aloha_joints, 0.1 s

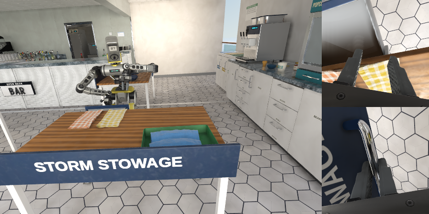R joints 65 23 -128 126 2 -95 34, 324 -88 687, 71 1 -70, -70 -1 -71, 12. L joints 96 51 -81 115 90 -89 35, 435 168 952, 22 -12 -97, 49 87 0, 41. Torso joints 320. Base. Camera 1984 554 1377, -93 -3 -38, -1 100 -6
[1.670, 0.890, -1.411, 2.006, 1.577, -1.547, 0.609, 0.37, 1.136, 0.410, -2.238, 2.198, 0.030, -1.664, 0.599, 0.11, 0.320, 0.000, 0.000, 0.000]

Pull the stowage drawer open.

[1.671, 0.889, -1.410, 2.006, 1.578, -1.548, 0.610, 0.37, 1.127, 0.396, -2.259, 2.223, 0.026, -1.700, 0.622, 0.00, 0.320, 0.000, 0.000, 0.000]
